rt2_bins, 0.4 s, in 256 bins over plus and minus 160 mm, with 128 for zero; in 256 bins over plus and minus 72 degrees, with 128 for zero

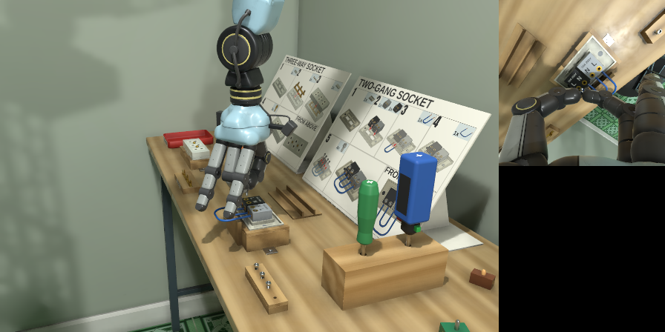R 522 -35 93, 0 0 -100, -98 -19 0, 2, tips 0 -14 158, 30 110 169, 0 11 160, -30 111 168. Camera -110 -606 459, 70 62 -35, 67 -75 0

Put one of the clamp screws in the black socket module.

0 132 132 124 128 128 128 255 128 128 128 128 128 128 128 128 128 128 128 128
